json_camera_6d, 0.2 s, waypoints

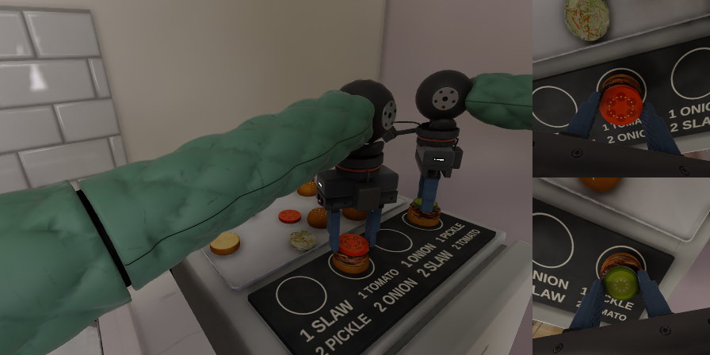R 328 47 581, 5 93 37, 35 -36 86, 42. L 142 104 466, 5 93 37, 99 -10 10, 52. Base. Camera 337, -5 -93 -37
{"right": {"position": [0.328, 0.047, 0.581], "rotation": [-0.936, -0.083, 0.343, 0.348, -0.364, 0.864], "gripper": 0.042}, "left": {"position": [0.142, 0.104, 0.466], "rotation": [-0.127, -0.358, 0.925, 0.990, -0.096, 0.098], "gripper": 0.052}, "base": [0.000, 0.000, 0.000]}

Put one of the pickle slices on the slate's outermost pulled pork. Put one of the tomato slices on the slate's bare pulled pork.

{"right": {"position": [0.328, 0.047, 0.581], "rotation": [-0.936, -0.083, 0.342, 0.348, -0.364, 0.864], "gripper": 0.063}, "left": {"position": [0.142, 0.103, 0.467], "rotation": [-0.127, -0.358, 0.925, 0.990, -0.096, 0.099], "gripper": 0.070}, "base": [0.000, 0.000, 0.000]}
